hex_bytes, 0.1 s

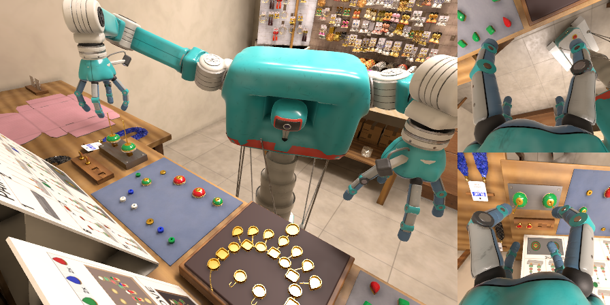R -321 271 650, 0 100 -1, 14 -1 -99, 83, tips 0 -52 123, 45 0 123, 0 45 123, -46 0 123. L 301 310 343, 0 100 0, -97 0 25, 126, tips 0 73 123, 73 0 123, 0 -73 123, -73 0 123. Base. Camera 431, 2 53 85, 100 -3 0

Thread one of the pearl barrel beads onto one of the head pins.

85496784D8038047827B38008207FF7D38007FF8007D37FF8338007FF804800802800800800000800800800800800800800800800800800800800800800
